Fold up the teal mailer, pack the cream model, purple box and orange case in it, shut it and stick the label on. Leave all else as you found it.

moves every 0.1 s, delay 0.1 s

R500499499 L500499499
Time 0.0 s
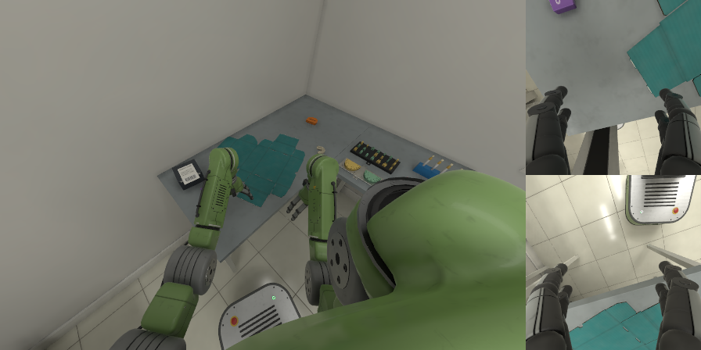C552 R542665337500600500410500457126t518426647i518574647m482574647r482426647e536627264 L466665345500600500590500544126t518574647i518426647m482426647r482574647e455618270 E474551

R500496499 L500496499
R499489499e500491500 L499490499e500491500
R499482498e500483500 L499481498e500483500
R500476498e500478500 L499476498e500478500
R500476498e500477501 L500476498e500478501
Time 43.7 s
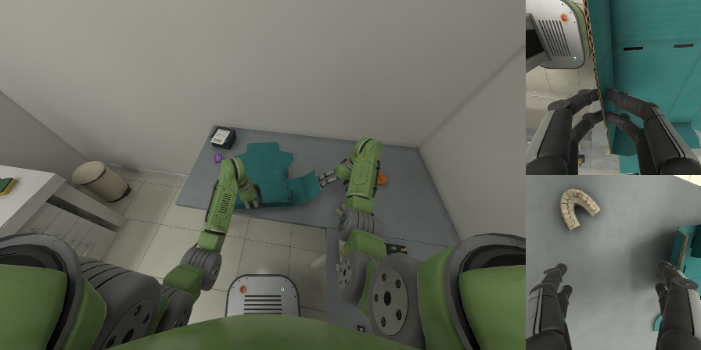C555 R579680360479598499402479497126t519426646i518573647m482574647r482426647e564625289 L490682338530596499501500600000t518495642i518483643m482484644r482496641e453639265 E500555

R481483498i500504498 L503506499500500504500
R491491499 L502503499500500502500
hold
hold
Ri500501500
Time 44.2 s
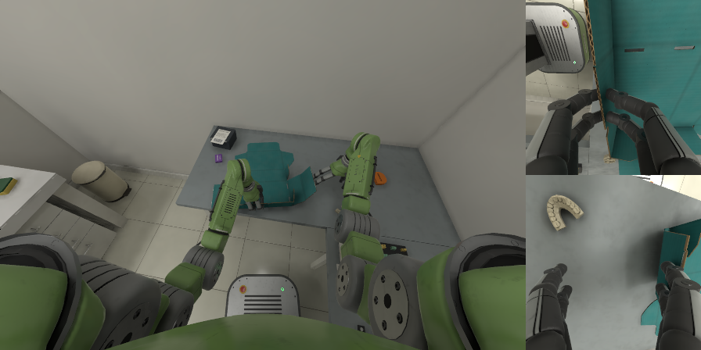C555 R574674360479598499402479497126t519426646i518576646m482574647r482426647e562624288 L491683338525597500501500600000t518495642i518483643m482483644r482496640e455639266 E500555

hold
R499499499500500499500
R502498499t500504500i500496501m500497500r500503500
R517494502500499498500t500509500i500490501m500492500r500509500 L500501499
R530489503500498497500t500512500i500487500m500489500r500512500 L500500499
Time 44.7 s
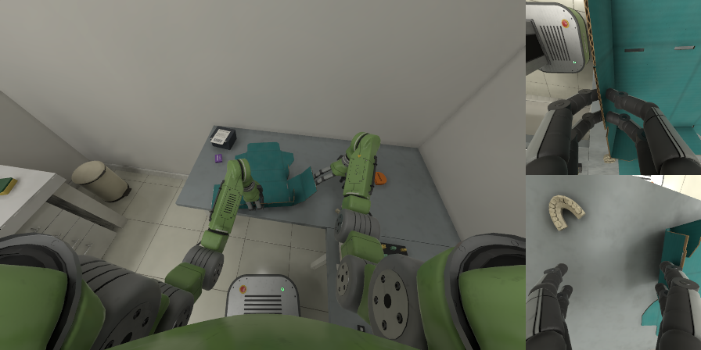C555 R577674360480598499402480496125t519430647i518571647m482570647r482430647e563623289 L492683338525597500501500600000t518495642i518483643m482483644r482496640e455639266 E500555

R520482494501497497500t500511500i500489500m500489500r500511500
R498479483501496498500t500508500i500490499m500490499r500511499
R476484479502489500500t500506500i500489500m500490500r500511500
R464490481504481501500t500504500i500489500m500490500r500512500
R461497485505475501500t500505500i500489500m500489500r500512500
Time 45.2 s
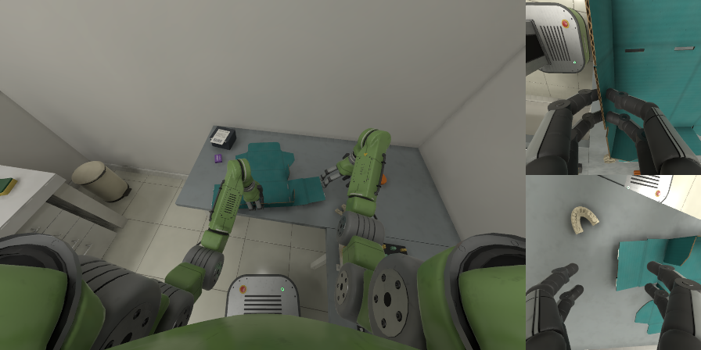C555 R576666355482598500403482484095t519443647i518554647m482555647r482446647e562621285 L491683338525597500501500600000t518495642i518483643m482483644r482496640e454639266 E500555

R462500488505473502500t500507500i500489500m500489500r500512500
R463502489505473502500t500508500i500489500m500489500r500512500
R464501490505473502500t500509500i500488500m500489500r500512500
R465501489505472502500t500509500i500488500m500488500r500512500
R465501489505472502500t500509500i500488500m500488500r500512500
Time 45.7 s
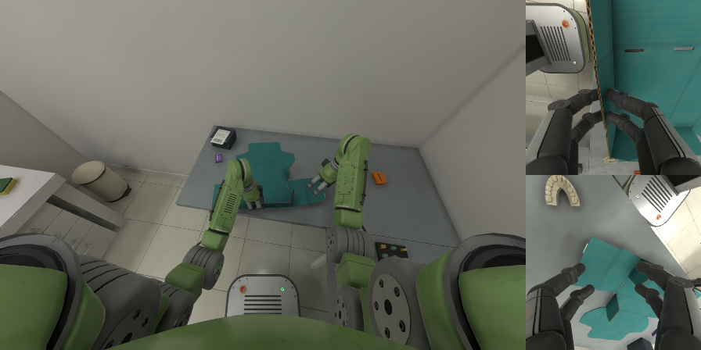C555 R557666349480598500423484439068t518454647i518538647m482539647r482464647e554624276 L491683338525597500501500600000t518495642i518483643m482483644r482496640e455639266 E500555

R464501489505473502500t500509500i500488500m500488500r500512500
R463501489506473503500t500511500i500488500m500487500r500511500
R464501489506473503500t500512500i500494500m500494500r500505500
R463503488505473502500t500512500i500494500m500494500r500504500
R459506486506473501500t500512500m500496500e490502488
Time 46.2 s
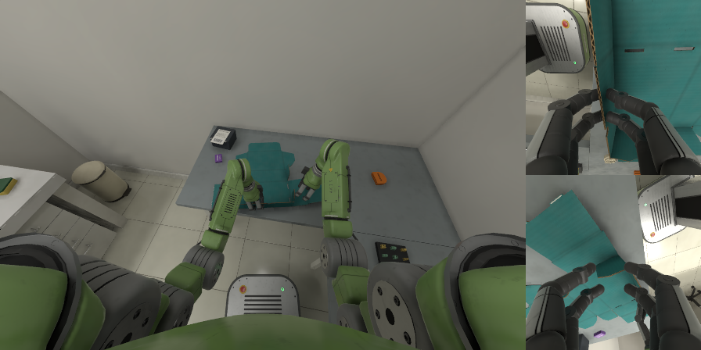C555 R538667343477597499463490408037t518470647i518523647m482524647r482478647e549625270 L492683338525597500501500600000t518495642i518483643m482483644r482496640e455639266 E500555

R457511484506474501500t500507498i500486496m500486496r500513496e490505485
R459516484506476501500t500502500i500499500m500498500r500501500e492508485
R464520486505480501500t500501500m500501500
R478522494503488501500t500501501
R491522501
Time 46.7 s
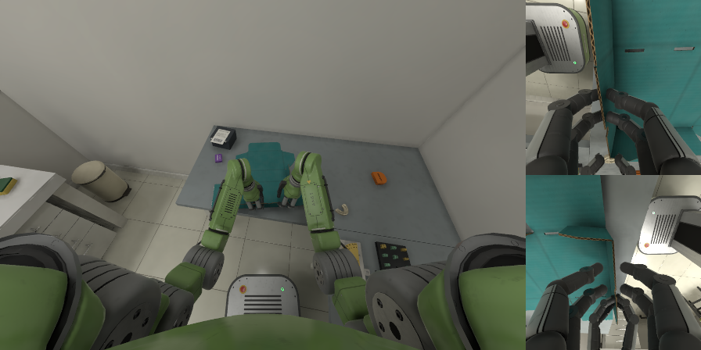C555 R518675336476597498505499400024t518479646i518519647m482518646r482482646e544628263 L492683338525597500501500600000t518495642i518483643m482483644r482496640e455639267 E500555

R499514503
R500505501501500501500
hold
R500499499500500500500
hold
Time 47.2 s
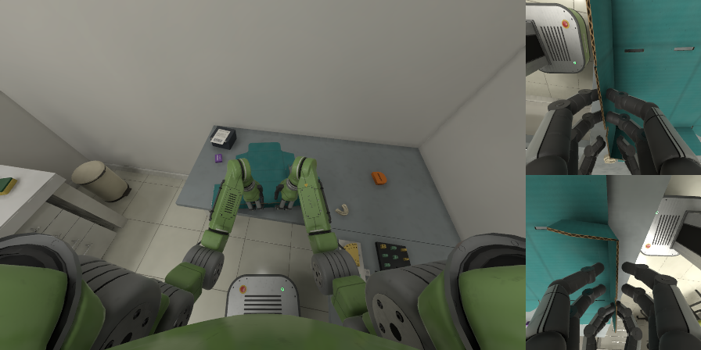C555 R517680337476597499506500400024t518480647i518520647m482520646r482480647e544631263 L492683338525597500501500600000t518495642i518483643m482483644r482496640e455639266 E500555

hold
R500502499t500503500i500497500m500497500r500503500
R500505499t500505500i500494500m500495500r500505500
R500507500t500505500
R500506500t500505500i500494500m500495500r500505500
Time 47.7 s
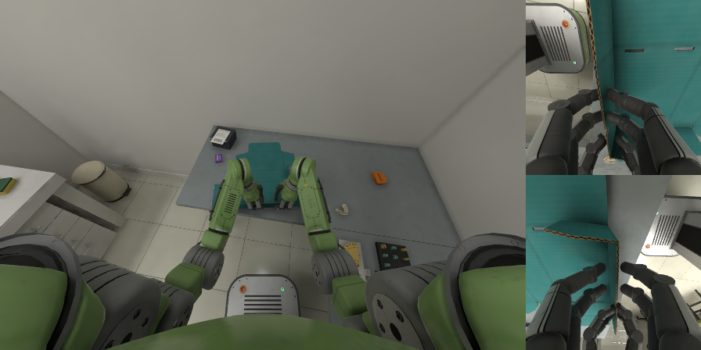C555 R517682337476597498506500400017t518483647i518517647m482517647r482483647e543631263 L492683338525597500501500600000t518495642i518483643m482483644r482496640e455639266 E500555

R500503499t500505500i500494500m500495500r500505500
Rt500505500i500494500m500495500r500505500
Rt500505500i500494500m500495500r500505500
Rt500505500i500494500m500495500r500505500
Rt500505500i500499499m500499500r500505500
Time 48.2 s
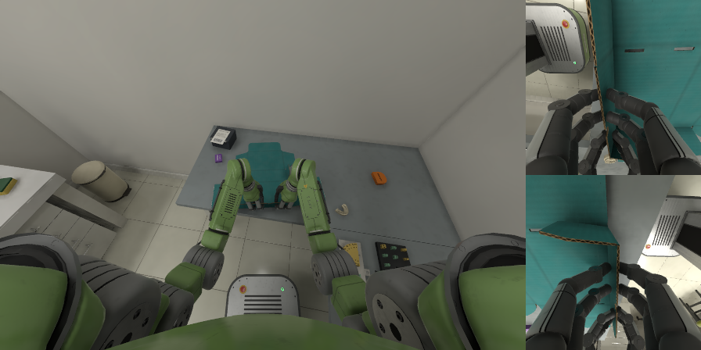C555 R517683337476597498506500400003t519491647i518509647m482511647r482490647e544631263 L492683338525597500501500600000t518495642i518483643m482483644r482496640e455639266 E500555

Rt500505500r500505500
R500500500t500511494i500481491m500483492r500515492
Rt500521487i500466479m500467480r500529481
Rt500528480i500456467m500457468r500537470
Rt500527481i500458468m500459470r500536472
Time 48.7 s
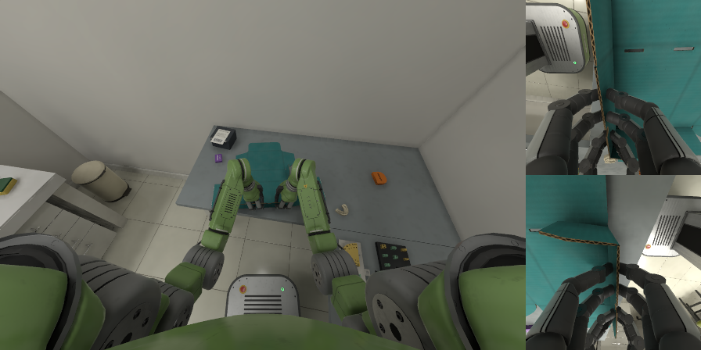C555 R517683337476597498506500400000t518495646i518507646m482508646r482496645e544631263 L492683338525597500501500600000t518495642i518483643m482483644r482496640e455639266 E500555

Ri500459469r500535473 L499500499500500501500t500487491i500525488m500524488r500481488
R500498500t500526482 Lt500495497i500509497m500509497r500493496
Lt500501500i500499500m500499500r500501500
R500498501500501500500 L500500499t500501500i500499500m500499500
Lt500501500i500499500m500498500r500501500
Lt500502500i500498500m500498500r500502500
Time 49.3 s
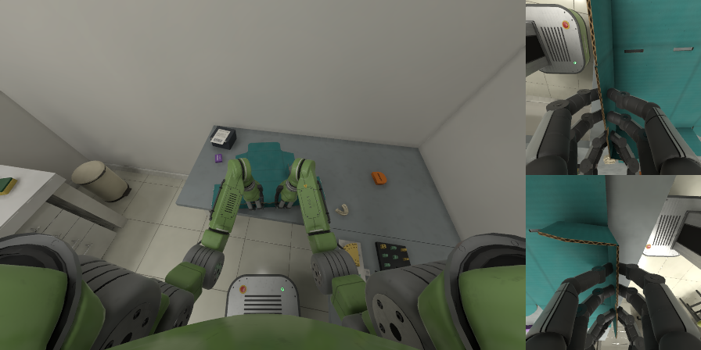C555 R517683338476597498506500400000t518495645i518507646m482508646r482496645e543631263 L491683339524597500501500600001t518498643i518481644m482482644r482498641e455639267 E500555

R499499500 Lt500508501i500494501m500494501r500508502
R499499501500501500500 Lt500524502i500486502m500487502r500523504
L497500498500499500500t500532502i500480502m500482502r500534504
L480501496499491503500t500528502i500478502m500479501r500531503
L462502493498483506500t500521501i500478501m500479501r500524502
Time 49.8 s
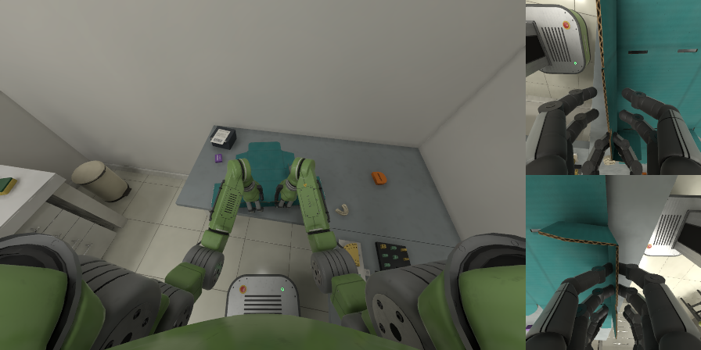C555 R516683338476597499505500400000t518495645i518507646m482508646r482496645e543631263 L488684338523597500496501600051t518529646i518462646m482464647r482528645e454639265 E500555

L452503492497479508500t500517501i500479500m500479500r500518501
L451504491497478508500t500517501i500480500m500480500r500517501
L451504491497476508500t500518500i500481500m500480500r500518500
L454504491497475508500t500518500i500483500m500481500r500519500
Rm500460470r500534474 L465503491497473507500t500517500r500519500
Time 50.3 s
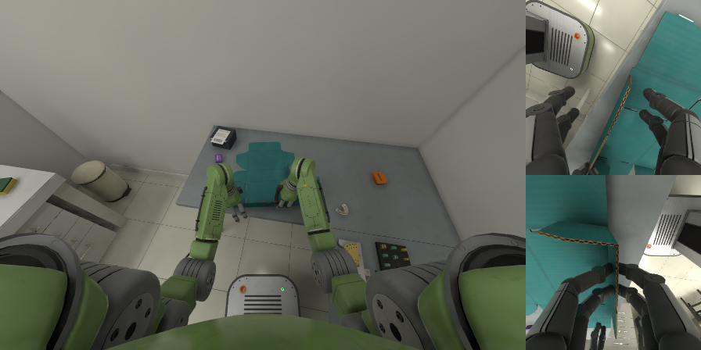C555 R517683338476597499505500400000t518495645i518507646m482508646r482496645e544631264 L466685334511599501460503592104t518553647i518434647m482435647r482552647e450641259 E500555

L475502491498470506500t500519499r500519499
L483502491499468504500t500511500
L485502490500468504500t500507500r500506500
L486502490500468504500t500501500
L486502491499468503500
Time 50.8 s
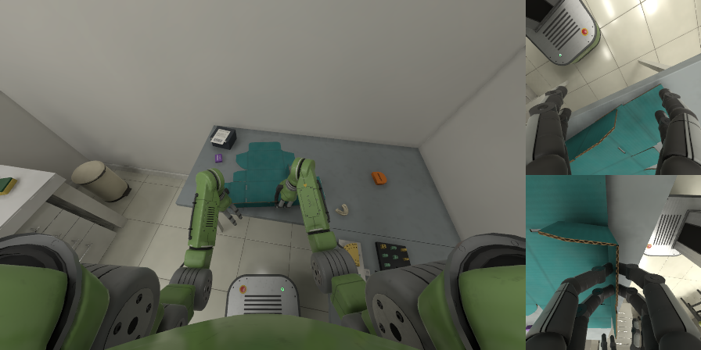C555 R517683338476597499505500400000t518495645i518507646m482508646r482496645e543631264 L453687329502600502418500557126t518574647i518426647m482426647r482574646e448642254 E500555

L486502491499468503500
L486502492499469503500
L487502497500471503500
L489501505500475503500
L494500516500485502500
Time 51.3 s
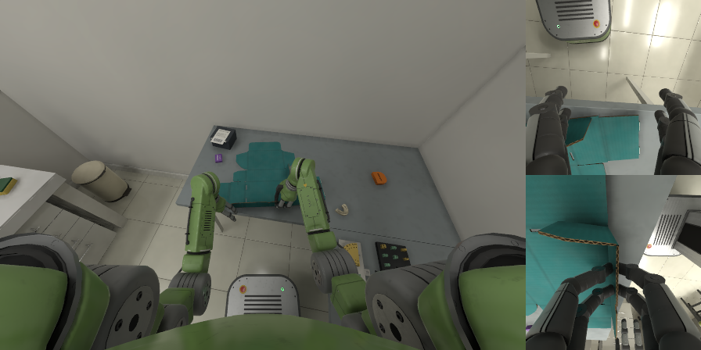C555 R517683339476597499505500400000t518495645i518507646m482508646r482496645e544631264 L446688327496600500400496500126t518574647i518426647m482426647r482574647e448643252 E500555

L499499525
L505499529500499500500
L511500529
L518499525m500500499
L524498521
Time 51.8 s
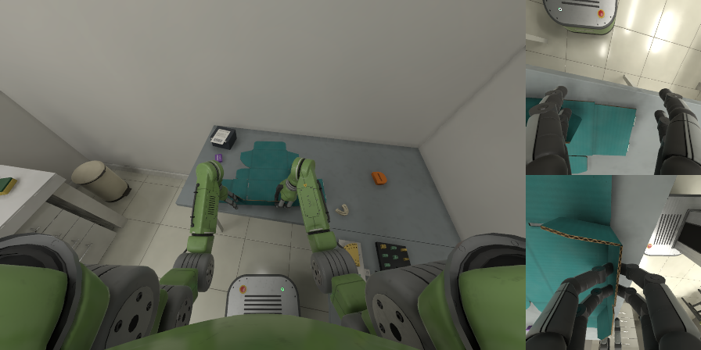C555 R517683338476597499504500400000t519495645i518507646m482506645r482494645e544631263 L448688340495600499400495495126t518574647i518426647m482427647r482574647e449642263 E500555

L525499519m500498499
L525499518m500497499
L528499512m500496499
L531499504
L530500492i500484494m500498499
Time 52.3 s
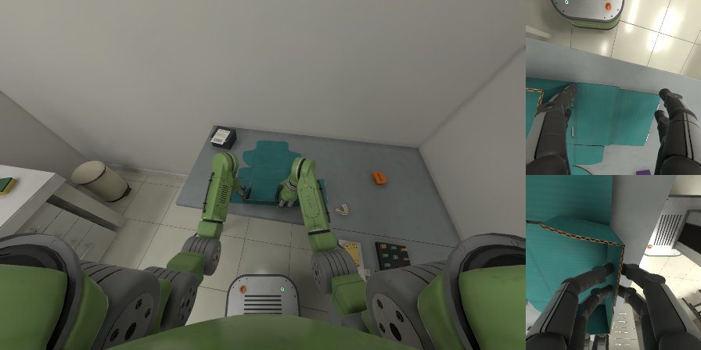C555 R517683338476597499504500400000t519496645i518507646m482506645r482494645e544631263 L461688349494600500400494495115t518574647i518443652m482426647r482574647e452639273 E500555

L523500485i500480493m500501500
L502498496i500486494
L481497511
L467498516i500494497
L462500513i500499499
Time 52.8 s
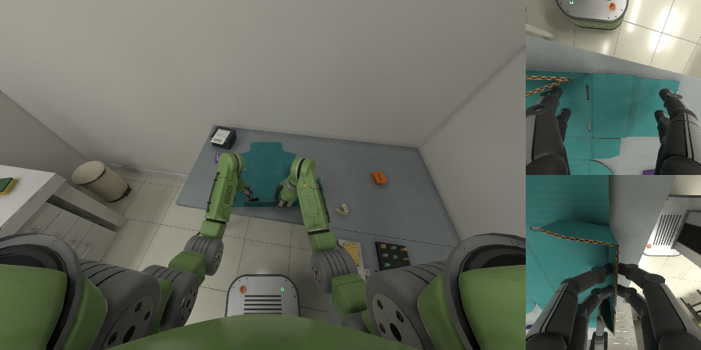C555 R516683338476597499505500400000t519495645i518507646m482507646r482495645e543631264 L463688350495600500400495495126t518574647i518420644m482426646r482574647e454639274 E500555

L460500510i500501500
L463499508i500506503
L477498504i500506503
hold
hold
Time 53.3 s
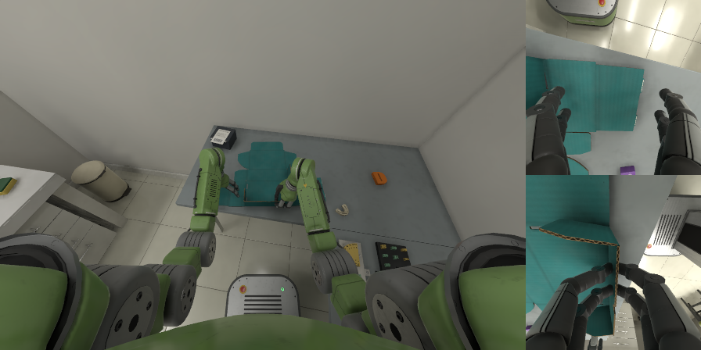C555 R517683338476597499505500400000t519495645i518507646m482507646r482494645e544631263 L447688354496600500400496495126t518574647i518424646m482426646r482574647e449637277 E500555

hold
hold
hold
R501498499500500502500r500536475 L492488513502502500500
R502496499500500503500 L484478527503503500500
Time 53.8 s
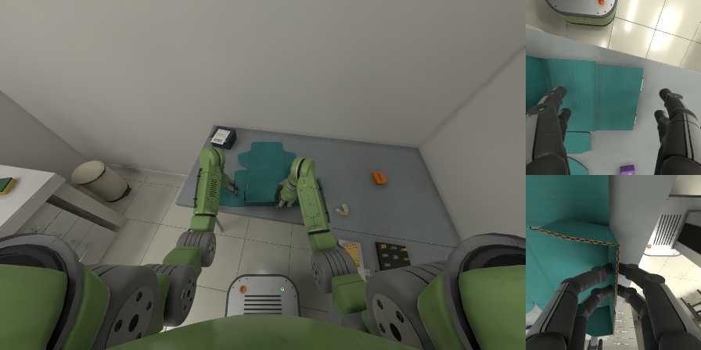C555 R517683338475597499505500400000t519495645i518507646m482507646r482494645e544631263 L446686356495600501400495496126t518574647i518425646m482426646r482574647e448637279 E500555

R503496500500500504500 L481475535504503501500
R503496500500500504500 L482480537504502501500
R503496499500500504500 L483487541504501502500
R502495499500500504500 L485495542503500502500
R503495499500500504500 L488504540503500502500
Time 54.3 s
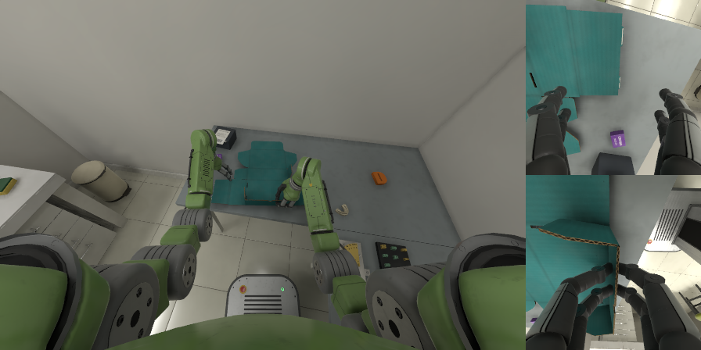C555 R518681338469595499505500400000t519495645i518507646m482507646r482494645e545631263 L437678374493600506400493499126t518574647i518425646m482426646r482574647e446629292 E500555

R503495499500500504500 L492512534503500502500i500501500
R503496499500501505500 L498523520502500502500
R503496499500500505500 L505530506501500502500
R503496498500500504500 L515525498
R502495498500500504500 L522512497500500500500
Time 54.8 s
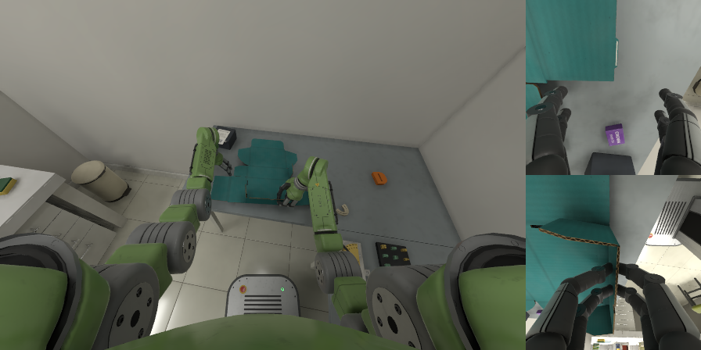C556 R519679338462593499505501400000t519495645i518507646m482506646r482494645e546631262 L435688386490599507400490499126t518574647i518426646m482426646r482574647e445620304 E500555

L523498498500500494500
L519488499500501488500
L517483499500501487500m500499500
L516482499500501489500i500497500
L518483498
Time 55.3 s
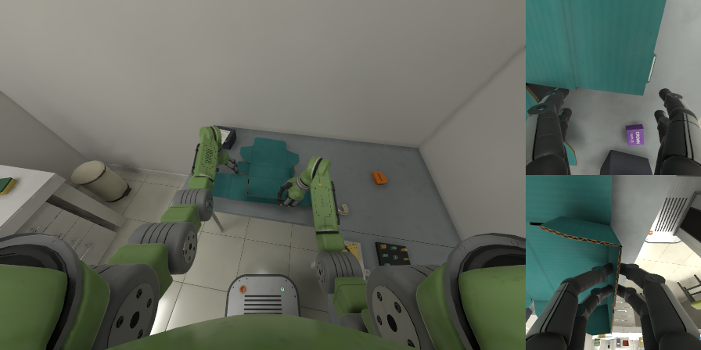C555 R519678338460592499504501400000t519495645i518507646m482506645r482494645e546631262 L446685386505600507400505500126t518574647i518428647m482427647r482574647e446620304 E500555

R500500499500499500500 L519485499500501497500i500498500
R499502499500499497500r500536476 L520492499500500500500
R497505499500499494500 L518499499500500502500i500501500m500498499
R495507499500499493500 L517504498500500503500
R494507499500499492500 L515507498500500503500i500499499
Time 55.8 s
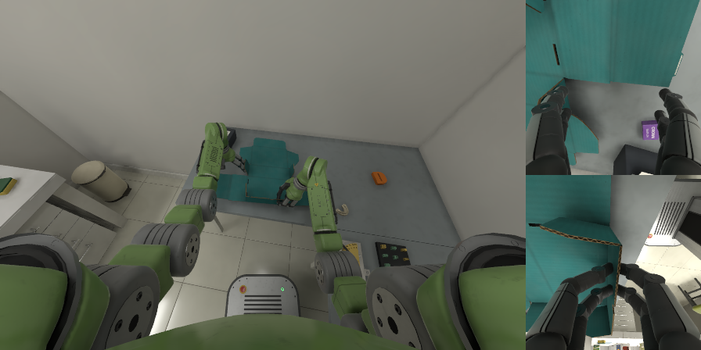C555 R518680338465594499504500400000t519495645i518507646m482506645r482494645e545631262 L455681386506600507400506500126t518574647i518428648m482427647r482574647e449620304 E500555

R494507499500499492500 L514509498500500504500
R494506499501499493500 L515510499500499505500i500497498
R497503499501499496500 L517512499
R499501499 L519514498500500501500i500496498
L516517498i500496498m500501500
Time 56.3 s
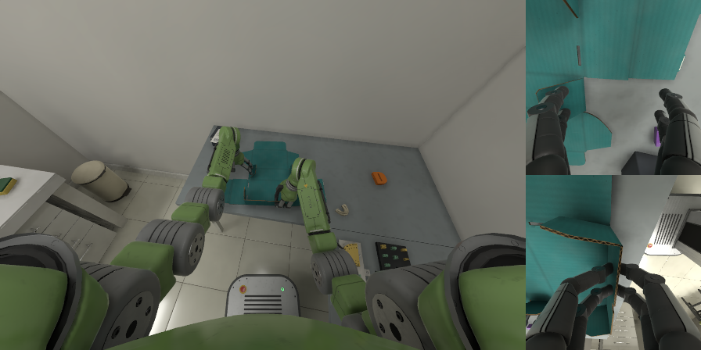C555 R517683338475597499505500400000t519495645i518507646m482506645r482494645e544632263 L464687386500600507400500499126t518574647i518427647m482425646r482574647e455619305 E500555

L513516499
L507510499i500497499
hold
hold
Li500500501
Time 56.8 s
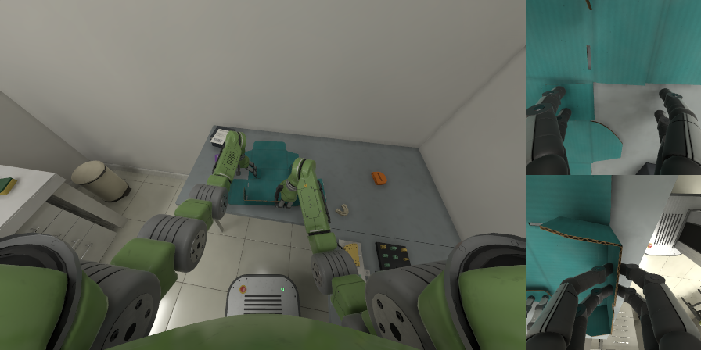C555 R517683338475597499505501400000t519495645i518507646m482506645r482494645e543632263 L468693386500600507400500500126t518574647i518424645m482427646r482574647e457618306 E500555

Li500501501
hold
R500500499499499499500 Li500502501
R499500499
Li500502501
Li500502500
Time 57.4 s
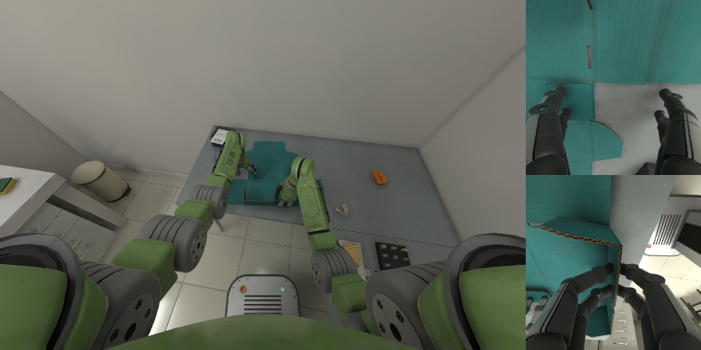C555 R516683338476597498505500400000t519495645i518507646m482506645r482494645e543631263 L468693386500600507400500500126t518574647i518425647m482427646r482574647e457618306 E500555

Li500502500
hold
R500501499i500459469r500537475 L495491501500501500500t500494500i500506500m500506500r500495500
R500504499 L487478506500503500500t500489500i500511500m500512500r500489500
R500506499500500500500 L487468506500503500500t500488500i500512500m500512500r500489499
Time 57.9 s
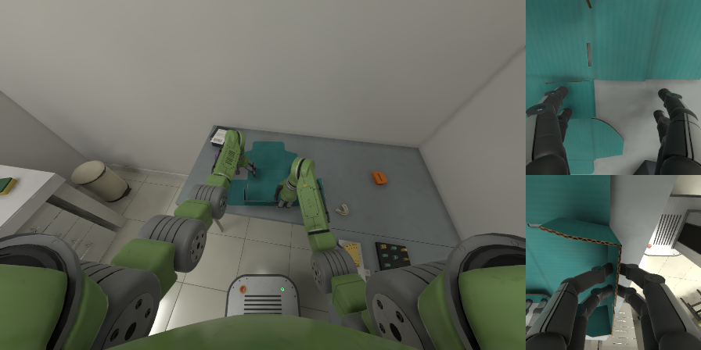C555 R516683338476597499505500400000t519495645i518507646m482506645r482494645e543632263 L467690387500600507400500501125t518570647i518429647m482430647r482571647e457618306 E500555

R500507500500501500500 L496465501t500491500i500512500m500511500r500490499
R499508501499502499500 L506468496498500501500t500494500i500512500m500512500r500490500
R499508503499503499500 L514474495497500501500t500495500i500512500m500512500r500488500
R499509505499504500500i500459470m500462472r500537473 L518484494496500500500t500495500i500512500m500512500r500488500
R499509506499505500500 L520492493496500500500t500493500i500512500m500512500r500489500
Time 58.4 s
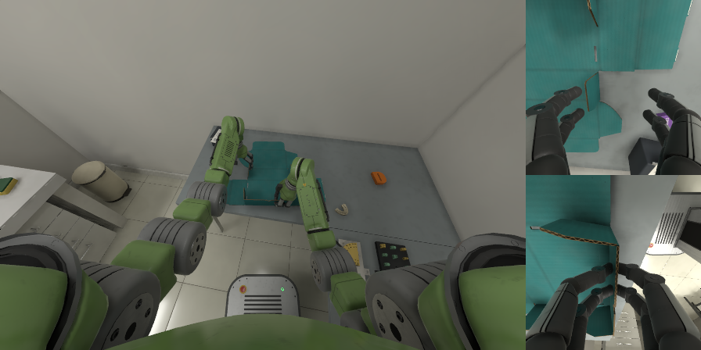C555 R516684341476597500502500400000t519495645i518507646m482506645r482494645e543632265 L468675387500600505400500503092t518557647i518449647m482449647r482553647e457616308 E500555

R498509503 L519501492497500500500t500492500i500512500m500512500r500488500
R498509500500502499500 L515510493498500500500t500492500i500512500m500512500r500488500
L510518495498500500500t500491500i500512500m500512500r500488500
L504524498t500491500i500505500m500505500r500490500
R499509499499500500500 L501521500t500491500i500505500m500505500r500495500
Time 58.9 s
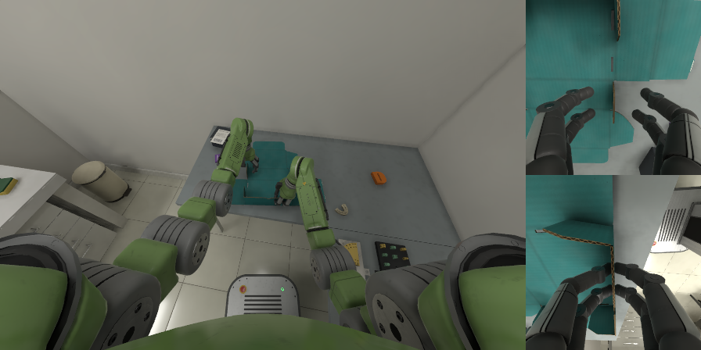C555 R516683342476597501497500400000t519494645i518506646m482506645r482494645e543632266 L476679384500600500400500503063t518545647i518466647m482466647r482536647e461615309 E500555

Lt500489500r500496500
L499502501t500497499i500506499m500506499r500495499
Lt500488498i500521495m500521495r500479495
Lt500496500i500501500m500501500r500499500
Lt500491498i500508498m500507498r500492498
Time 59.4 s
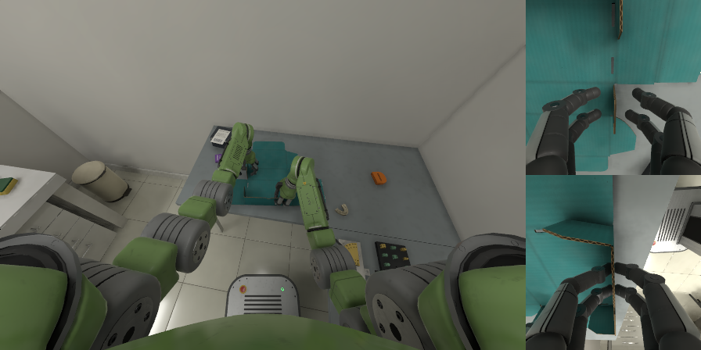C555 R516683342475597500498500400000t519495645i518506646m482506645r482494645e543632266 L476683384500600500400500503037t518531646i518478645m482479645r482522645e461615309 E500555

Lt500501501i500490502m500489502r500510502
L500500502
hold
L499500501
hold
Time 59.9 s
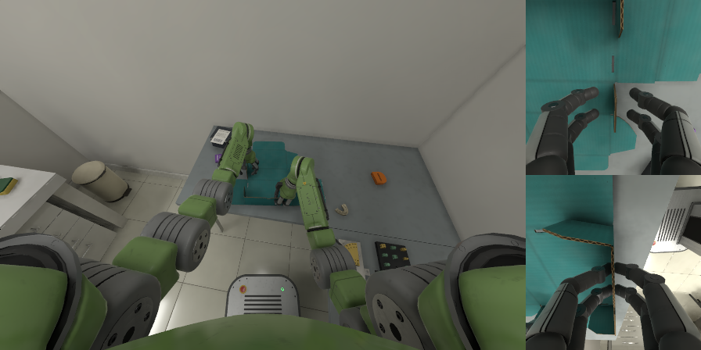C555 R516683342475597500498500400000t519495645i518506646m482506645r482494645e543632266 L476683384500600500400500503044t518530647i518471646m482470646r482529646e461614309 E500555

hold
Lm500509500r500491500
Lm500512499r500488499
Lm500517496r500483496
Lm500516495r500484495
Lm500516494r500484494
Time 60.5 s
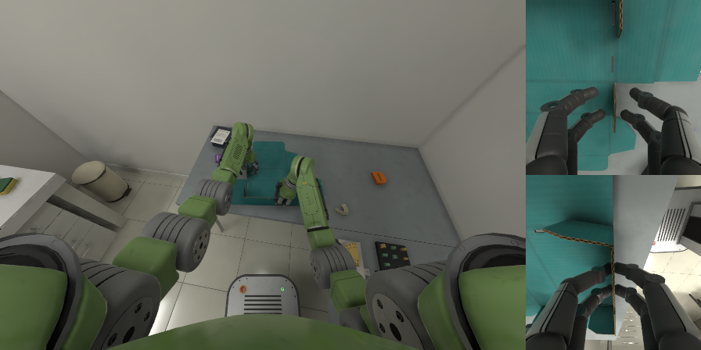C555 R516683342475597500498500400000t519495645i518506646m482506645r482494645e543632266 L476683384500600500400500503044t518530647i518470646m482483644r482517644e461614309 E500555

Lm500515493r500485493
Lm500515492r500485492
Lm500515492r500485492
Lm500514492r500486492
Lm500514492
Lr500486492
hold
L500499499
L499497493
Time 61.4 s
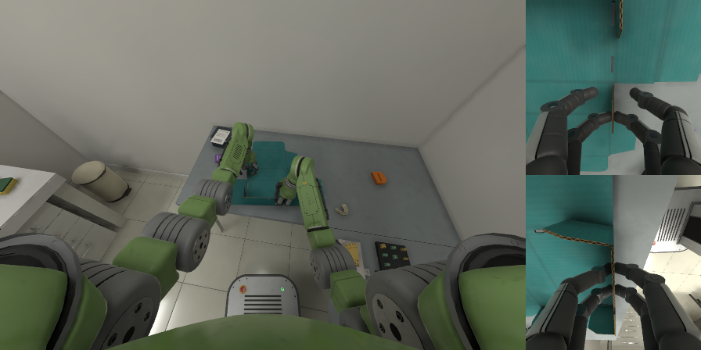C555 R516683342475597500498500400000t519495645i518506646m482506645r482495645e543632266 L476683384500600500400500503044t518530647i518470646m482493640r482507640e461614309 E500555

R498509498 L498496485
L498496481
L499498479
L499501479
L500505479
